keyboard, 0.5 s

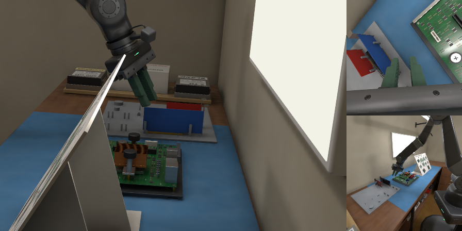R -34 301 1261, 45 89 10, -51 34 -79, 18. Base. Camera 1171, 2 26 97, 100 -7 0

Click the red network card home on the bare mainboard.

> d59 r2 w111 k18 q25 l3
